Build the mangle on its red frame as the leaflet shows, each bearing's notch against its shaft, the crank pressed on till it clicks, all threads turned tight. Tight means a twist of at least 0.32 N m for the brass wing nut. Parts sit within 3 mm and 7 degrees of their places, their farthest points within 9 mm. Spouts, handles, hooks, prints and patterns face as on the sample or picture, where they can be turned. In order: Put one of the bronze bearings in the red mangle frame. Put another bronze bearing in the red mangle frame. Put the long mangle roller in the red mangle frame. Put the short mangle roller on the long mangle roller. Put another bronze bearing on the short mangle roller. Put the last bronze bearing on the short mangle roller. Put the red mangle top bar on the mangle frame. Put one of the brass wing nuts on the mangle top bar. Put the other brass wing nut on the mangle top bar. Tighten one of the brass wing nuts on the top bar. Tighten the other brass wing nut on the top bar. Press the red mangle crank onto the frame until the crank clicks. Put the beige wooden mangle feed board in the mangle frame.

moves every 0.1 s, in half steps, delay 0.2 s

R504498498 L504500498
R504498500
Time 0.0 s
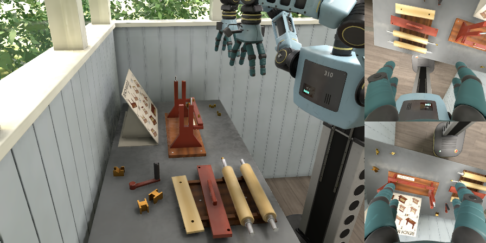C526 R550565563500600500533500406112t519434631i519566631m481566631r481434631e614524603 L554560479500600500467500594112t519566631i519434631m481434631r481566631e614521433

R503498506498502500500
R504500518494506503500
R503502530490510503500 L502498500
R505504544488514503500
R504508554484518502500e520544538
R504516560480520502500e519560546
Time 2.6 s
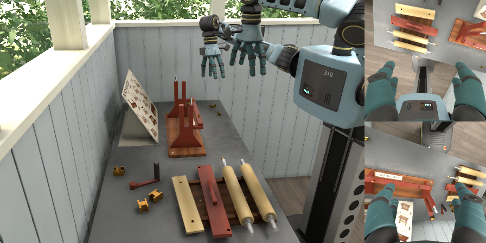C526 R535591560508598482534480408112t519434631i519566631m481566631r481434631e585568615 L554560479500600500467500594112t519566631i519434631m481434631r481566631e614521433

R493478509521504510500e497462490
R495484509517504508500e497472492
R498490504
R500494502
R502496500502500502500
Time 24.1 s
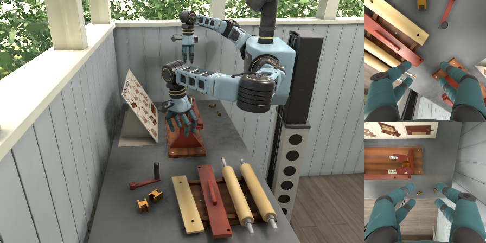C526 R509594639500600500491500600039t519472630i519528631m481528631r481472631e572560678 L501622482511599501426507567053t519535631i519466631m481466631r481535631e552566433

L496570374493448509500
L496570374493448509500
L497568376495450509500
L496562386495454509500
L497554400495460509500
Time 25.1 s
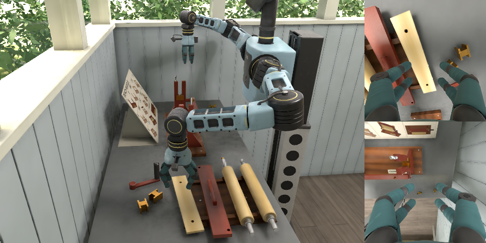C526 R509594639500600500491500600039t519472630i519528631m481528631r481472631e571560678 L498646439500600501401500511053t519535631i519466631m481466631r481535631e572576427

hold
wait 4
R502500502 L500498502
R502500504 L500498504
hold
hold
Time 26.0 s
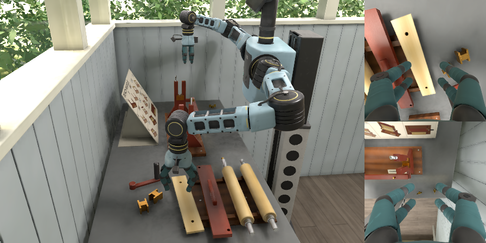C526 R509594639500600500491500600039t519472631i519528631m481528631r481472631e571559678 L498647438500600500400500509053t519535631i519466631m481466631r481535631e573576427

hold
hold
B497497503
B489490510
B478480520
B468470529
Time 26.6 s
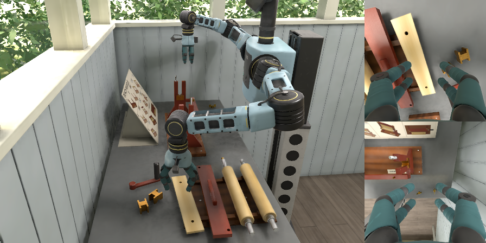C526 R509594639500600500491500600039t519472630i519528631m481528631r481472631e572560679 L498647438500600500400500509053t519535631i519466631m481466631r481535631e573576428

B461463535
B459461537
B462464535
B468469530
B476478522
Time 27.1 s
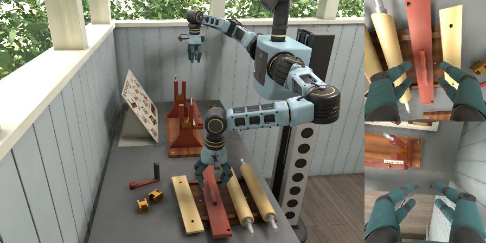C526 R519593644500600500480500598039t519472630i519528631m481528631r481472631e577560690 L531646443499600500400499498053t519535631i519466631m481466631r481535631e606576440

B487489512
hold
hold
hold
hold
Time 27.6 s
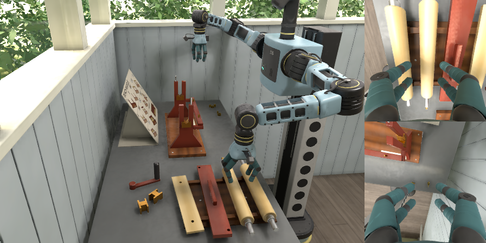C526 R525594648500600499474501596039t519472630i519528631m481528631r481472631e578560697 L550646447499600500400499491053t519535631i519466631m481466631r481535631e624576450

hold
hold
hold
hold
L500514500
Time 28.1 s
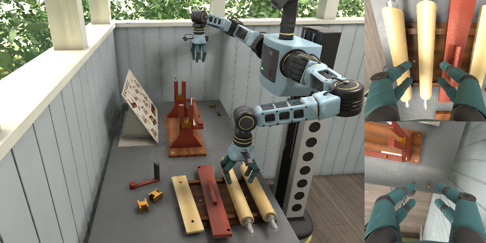C526 R524594647500600500474500596039t519472630i519528631m481528631r481472631e579560696 L549647447500600500400500492053t519535631i519466631m481466631r481535631e624576450

L500526502500498500500
L500536502
L500538502
L500528500
hold
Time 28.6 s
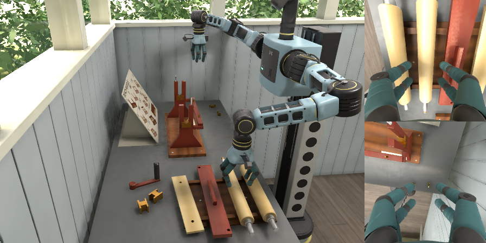C526 R524594647500600500474500596039t519472630i519528631m481528631r481472631e579560696 L549650447500600500400500491053t519535631i519466631m481466631r481535631e623576450

hold
hold
hold
L500508502
L500520502
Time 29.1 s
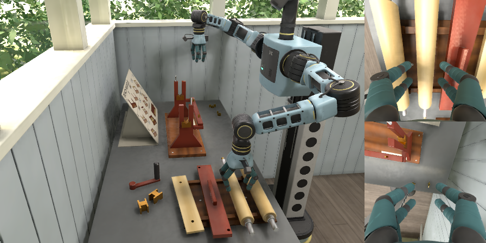C526 R524594647500600500474500596039t519472630i519528631m481528631r481472631e579560696 L549654447500600500400500491053t519535631i519466631m481466631r481535631e622576450

L500534502
L502540502498500500500
L502540502
L502534502t500494500i500505500m500505500r500494500
L502522502t500489500r500490500
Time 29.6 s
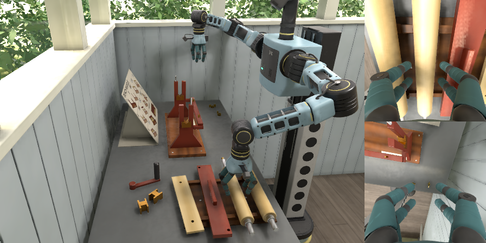C526 R524594647500600500474500596039t519472630i519528631m481528631r481472631e579560696 L548660447500600500400500491053t519535631i519466631m481466631r481535631e620576449

L502512500t500495500m500505500r500495500
Lt500498500i500505500m500505500r500495500
Lt500499500i500500501m500501500r500499500
Lt500487497i500518496m500518496r500481495
Lt500475491i500535486m500535486r500464485
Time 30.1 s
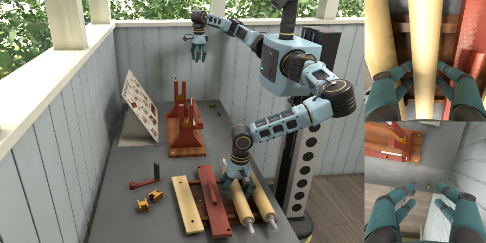C526 R524594647500600500474500596039t519472630i519528631m481528631r481472631e579560696 L549664447500600500400500491042t519528631i519471631m481471631r481528631e618576449

Lt500468485i500546474m500546475r500455474
Lt500472488i500543478m500543478r500459478
L502496502t500475490i500539481m500539481r500463481
Lt500477491i500537483m500537483r500465483
Lt500478491i500535484m500536484r500467484
Lt500479492i500535485m500535485r500468485
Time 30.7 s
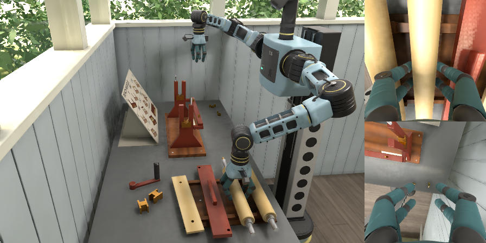C526 R524594647500600500474500596039t519472630i519528631m481528631r481472631e579560696 L548664447500600500400500491036t519525630i519472631m481472631r481525630e618576449

Li500534486m500534486r500468486
hold
hold
Li500535485m500535485
hold
L502494502t500479493
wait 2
L502480502
L500464504
L496438517t500480493i500533486m500534486r500469486
L492416533
L482396556
L474388575
L469388590
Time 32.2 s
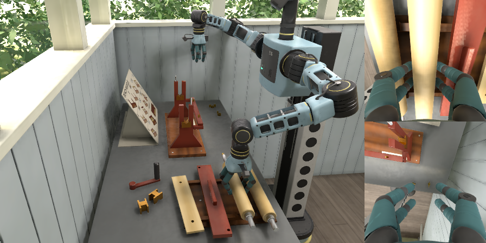C526 R524594646500600500474500596039t519472630i519528631m481528631r481472631e579560696 L548657449500600500400500491036t519525630i519472631m481472631r481525631e621576449

L468388594
L468390596
L468390596
L468392598
L468392598e433464509
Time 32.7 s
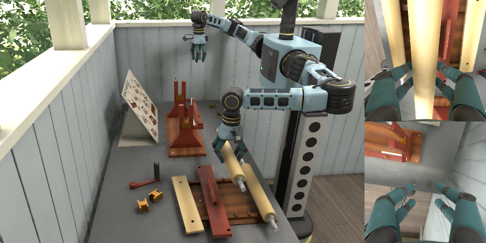C526 R524594647500600500474500596039t519472631i519528631m481528631r481472631e579560696 L542635465500600499400500491036t519525630i519472631m481472631r481525631e617574449

L466394598e425456514
L467398600e422446521
L465404604
L463410609
L462418615
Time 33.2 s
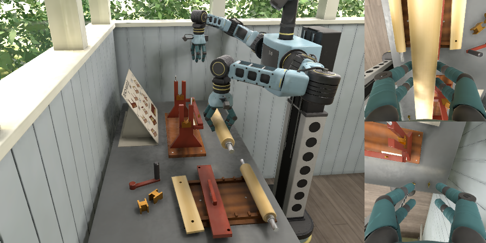C526 R524594647500600500474500596039t519472631i519528631m481528631r481472631e579560696 L534614485500600499400500491036t519525630i519472631m481472631r481525631e603566451

L461426619
L459436623
L457446627e409452574
L458458631e412454584
L456466631e415462592
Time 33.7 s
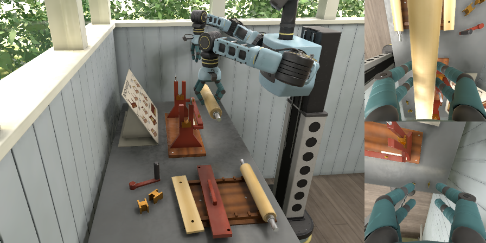C526 R524594647500600500474500596039t519472630i519528631m481528631r481472631e579560697 L526599509500600499400500491036t519525630i519472631m481472631r481525631e584556461

L456476633e420472597
L456484633e425478605
L456490633e432484612
L454494634e438490619
L454494634e445496627
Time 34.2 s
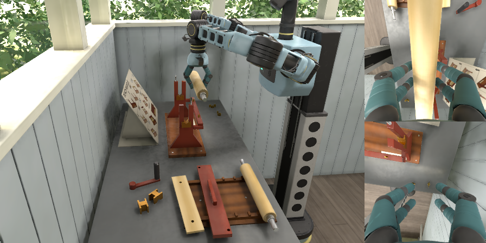C526 R524594647500600500474500596039t519472630i519528631m481528631r481472631e579560697 L516593536501600499400500491036t519525630i519472631m481472631r481525631e567548480

L456496631e454502632
L459500623e464510631
L463510609e475516621
L473526581502500502500e484522592
L482542554e489526562
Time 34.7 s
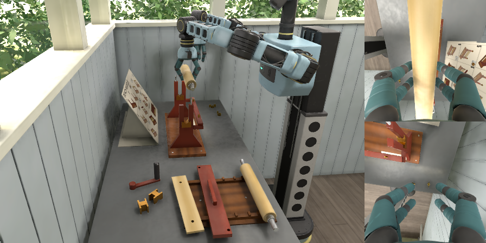C526 R524594647500600500474500596039t519472630i519528631m481528631r481472631e579560697 L506593564501600499400501491036t519525630i519472631m481472631r481525631e555547506

L491546527
L497540510
L500524500
hold
L504498498
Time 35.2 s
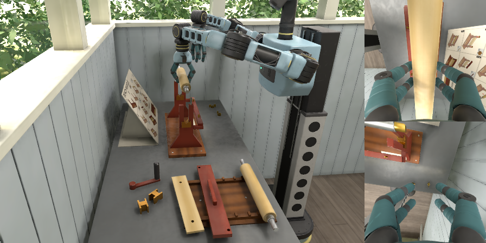C526 R524594647500600500474500596039t519472630i519528631m481528631r481472631e579560697 L502602576501600499400501491036t519525630i519472631m481472631r481525631e553552519

Li500534485m500534485
hold
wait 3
L506494495
L505494493
hold
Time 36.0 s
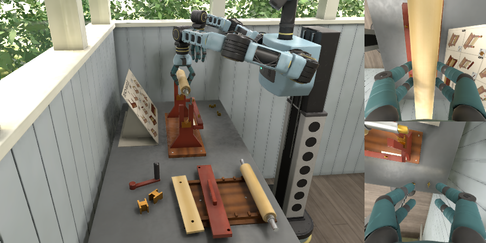C526 R524594647500600500474500596039t519472631i519528631m481528631r481472631e579560697 L502604576500600499400500491036t519525630i519472631m481472631r481525631e552553519

hold
hold
hold
L504504498
L504516498502500502500
L502538496
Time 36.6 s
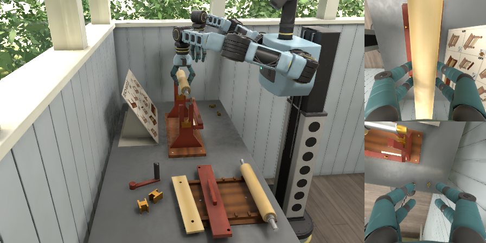C526 R524594647500600500474500596039t519472631i519528631m481528631r481472631e579560697 L502604576500600499400500491036t519525630i519472631m481472631r481525631e552553518

L502552496
L504566496
L504570498
L504574498
L504572498
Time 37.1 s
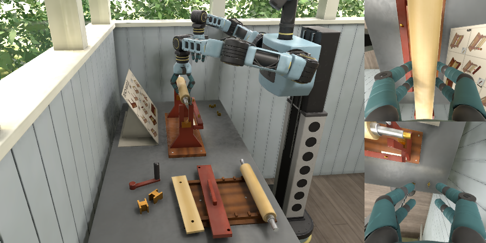C526 R524594647500600500474500596039t519472630i519528631m481528631r481472631e579560697 L501615576500600500400500491036t519525630i519472631m481472631r481525631e551557516

L504564498
L504554498
L504538500
L504526498
L504516500
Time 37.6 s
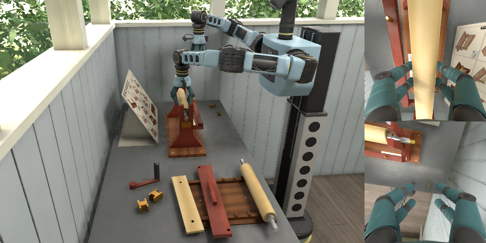C526 R524594647500600500474500596039t519472630i519528631m481528631r481472631e579560697 L501631576500600500400500491036t519525630i519472631m481472631r481525631e550564516

L504510498
L504504500t500481494
L504498498
hold
hold
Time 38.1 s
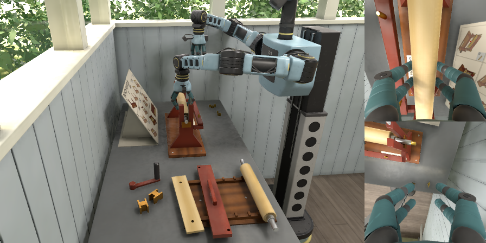C526 R524594647500600500474500596039t519472630i519528631m481528631r481472631e579560697 L501636576500600500400500491036t519525630i519472631m481472631r481525631e550567517

L504498498t500485496i500527490m500526490r500476491
L504496498t500495499i500509498m500509498r500491498
Lt500501500i500499500m500499500r500501500
Lt500503500i500497500m500497500r500503500
Lt500504500i500495500m500495500r500504500
L504496500t500508500i500493500m500493500r500508500
L504486500
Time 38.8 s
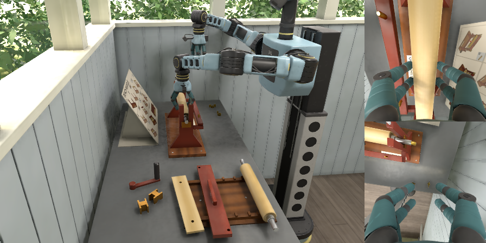C526 R524594647500600500474500596039t519472631i519528631m481528631r481472631e579560697 L502635576500600500400500491042t519528631i519470631m481470631r481528631e550567516

L504472498i500498500m500498500r500505500
L509448491
L520430482
L548434461
L576454441
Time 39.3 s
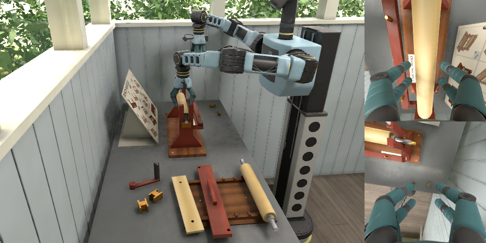C526 R524594647500600500474500596039t519472630i519528631m481528631r481472631e579560697 L502630575500600500400500491054t519535631i519465631m481465631r481535631e550565516

L597486425
L606510416e536480389
L607526412e543488393
L607532412
L605534408
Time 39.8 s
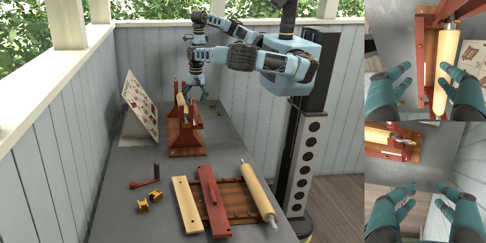C526 R524594647500600500474500596039t519472630i519528631m481528631r481472631e579560697 L518624562498600501400498491054t519535631i519465631m481465631r481535631e554557497

L600534403
L596532397
L589532392
L580532387
L574532383
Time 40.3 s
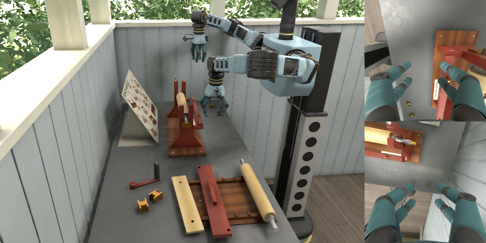C526 R524594647500600500474501596039t519472630i519528631m481528631r481472631e579560697 L538631542498600501400499491054t519535631i519465631m481465631r481535631e567558475

L567530378
L561530375
L553528372
L546528370
L538526367
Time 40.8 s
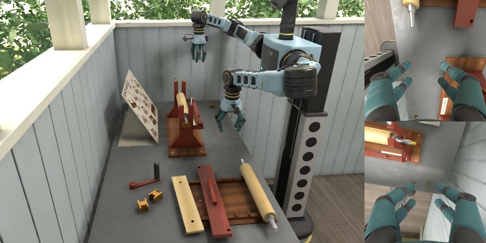C526 R524594647500600500474501596039t519472630i519528631m481528631r481472631e579560696 L552637517499600501400499491054t519535631i519465631m481465631r481535631e591565455

L536526365
L534526364
L534526364e616542514
L532526364e601540519
L532526364e583536523
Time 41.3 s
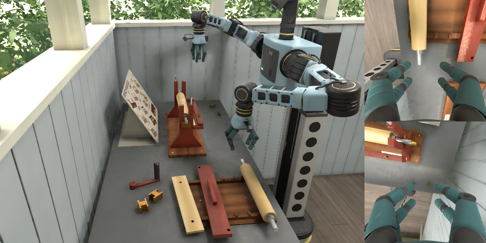C526 R524594647500600500474500596039t519472631i519528631m481528631r481472631e579560696 L559642490499600502400499491054t519535631i519465631m481465631r481535631e622576450

L532526364
L532526366
L529528380
L524532401e519508508
L517536436
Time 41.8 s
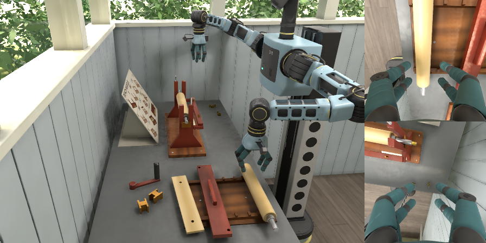C526 R524594647500600500474500596039t519472630i519528631m481528631r481472631e579559696 L565648462499600502400500491054t519535631i519465631m481465631r481535631e640583454

L510536465
L507526487
hold
hold
L502500500
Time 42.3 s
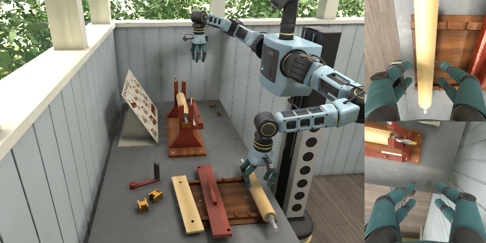C526 R524594647500600500474500596039t519472630i519528631m481528631r481472631e578560696 L567654451500600501400500491054t519535631i519465631m481465631r481535631e642584455

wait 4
L500500504
hold
hold
L500498502
hold
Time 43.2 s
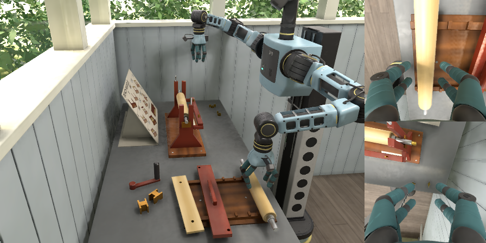C526 R524594647500600500474500596039t519472630i519528631m481528631r481472631e578560696 L567655451500600500400500491054t519535631i519465631m481465631r481535631e642583454

hold
L502510500
L502520500
L502532500
L500536500498500498500e479484490
L500536500e479482490
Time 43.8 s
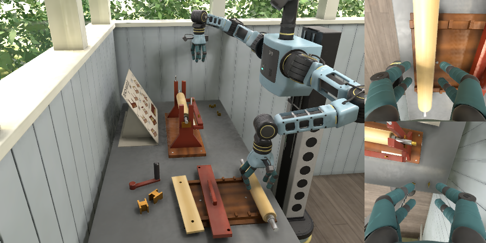C526 R524594647500600500474500596039t519472630i519528631m481528631r481472631e578560696 L567657451500600500400500491054t519535631i519465631m481465631r481535631e641583454

L502532500t500494500i500506500m500506500r500494500e483482492
L502522502t500497500i500505500m500505500r500495500
L502512502t500486498i500521496m500521496r500479496
Lt500495500i500505500m500505500r500495500
Lt500499501i500499501m500499501r500501501
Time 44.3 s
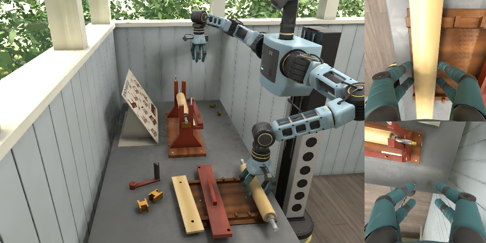C526 R524594647500600500474500596039t519472630i519528631m481528631r481472631e578560696 L567664451501600500400501491046t519531631i519469631m481469631r481530631e638580453

Lt500489498i500519495m500519495r500481495
Lt500476492i500537484m500537484r500463484
Lt500469486i500547473m500547473r500453473
Lt500471487i500544475m500544475r500456475
Lt500473489i500542477m500542477r500458477
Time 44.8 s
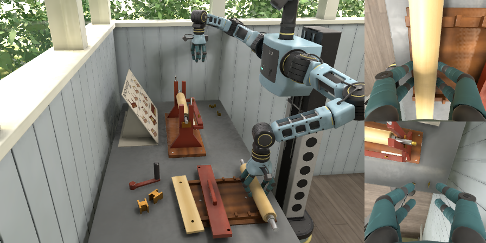C526 R524594647500600500474500596039t519472630i519528631m481528631r481472631e578560696 L567664451501600500400501491036t519526630i519474631m481474631r481526631e637580453

Lt500475490i500541479m500541479r500460479
Li500540480m500540480r500461480
Lt500476490m500539480
Lt500476491
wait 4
L502496502
hold
hold
L502482502
L500466504
L492442517
L484426536
L470418562
L459410585
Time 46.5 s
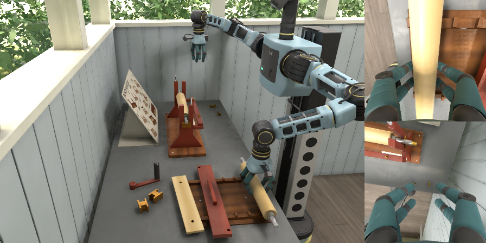C526 R524594647500600500474500596039t519472630i519528631m481528631r481472631e578560696 L566660451501600500400501491036t519526630i519474631m481474631r481526631e639580453

L450412598
L447414604
L447418606
L449418606
L449420606
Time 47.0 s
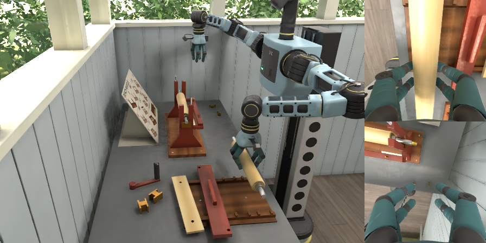C526 R524594647500600500474500596039t519472630i519528631m481528631r481472631e578560696 L558644468500600499400500491036t519526630i519474631m481474631r481526631e632578451

L447420606
L447420606
L447418606e389450516
L447418606e388444526
L447418606502500502500e393436536
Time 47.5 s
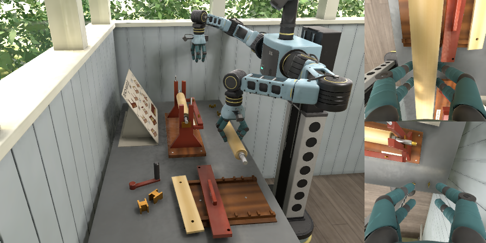C526 R524594647500600500474500596039t519472630i519528631m481528631r481472631e579560696 L547628489501600499400501491036t519526630i519474631m481474631r481526631e611572450

L447418606e396438545
L447420606e399440555
L447422606e402442565
L447424608e405446575
L446428610e410450582
